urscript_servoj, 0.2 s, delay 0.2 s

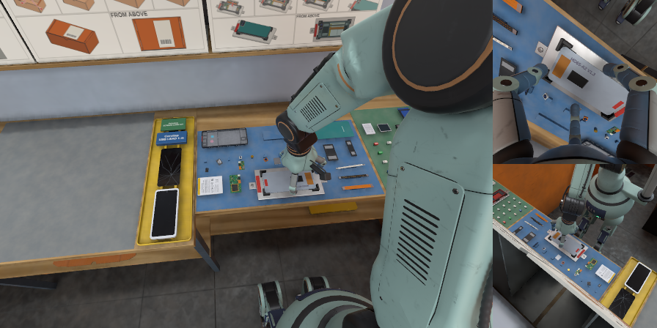R joints -8 20 124 -26 31 -61, 370 5 872, 1 -20 -98, -4 98 -20, 93, tips 0 -54 146, 48 28 146, -47 28 147. Torso joints 254. Base. Camera 42 203 1488, 53 -6 -85, -10 -99 0
servoj([-0.1429, 0.3453, 2.1728, -0.4553, 0.5352, -1.0692])
rq_move(88)
set_thumb([0.000, -0.054, 0.146])
set_index([0.048, 0.028, 0.146])
set_middle([-0.047, 0.028, 0.147])
set_torso([0.254])
set_base([0.000, 0.000, 0.0000])

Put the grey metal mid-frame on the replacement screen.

servoj([-0.0081, 0.3128, 2.1677, -0.0177, 0.5110, -1.5859])
rq_move(89)
set_index([0.047, 0.028, 0.147])
set_middle([-0.047, 0.027, 0.147])
set_base([0.000, 0.000, 0.0001])
